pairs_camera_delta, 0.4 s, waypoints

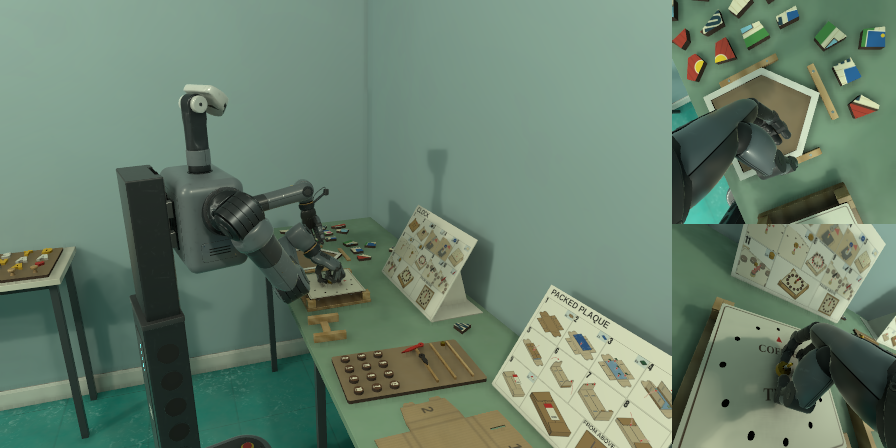R -19 216 1837, 1 93 37, 99 5 -14, 7, tips 16 29 107, 25 61 109, 6 45 64, -14 42 57. L -62 63 2079, 44 84 -33, 26 -46 -85, 29, tips 17 -24 124, 26 -69 125, 6 -70 125, -15 -70 121. Base. Camera 830, -2 -95 -32

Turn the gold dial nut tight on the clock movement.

R: position x=+2 y=-1 z=+1 rotation rx=+0.0 ry=-23.4 rz=-8.1 grip=+6 thumb thumb_x=+0 thumb_y=-5 thumb_z=+1 index index_x=+1 index_y=+5 index_z=+0 middle middle_x=+0 middle_y=+0 middle_z=+0 ring ring_x=+0 ring_y=-1 ring_z=+0 | L: position x=+0 y=+0 z=+0 grip=-1 thumb thumb_x=+0 thumb_y=+0 thumb_z=+0 index index_x=+0 index_y=-1 index_z=+0 middle middle_x=+0 middle_y=+0 middle_z=+0 ring ring_x=+0 ring_y=+0 ring_z=+0 | base forward=+0 left=+0 turn_left=+0.0
